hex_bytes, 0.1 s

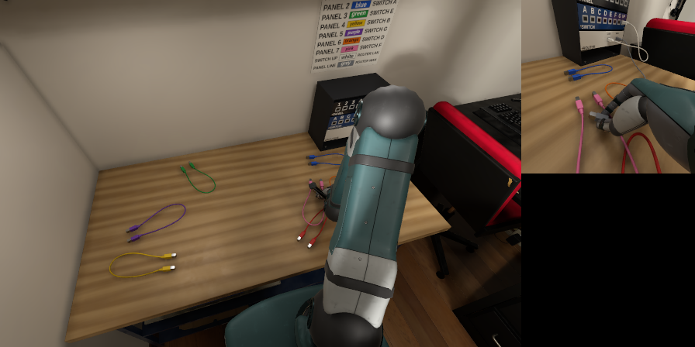R 228 747 552, -35 83 45, 79 0 62, 1, tips 15 34 125, 16 57 126, 7 44 68. Base. Head -15 49. Camera 1562, 0 75 66, 100 0 0

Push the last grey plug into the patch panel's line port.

80080B800793909863FFF800800800800800800800800800800800800800800
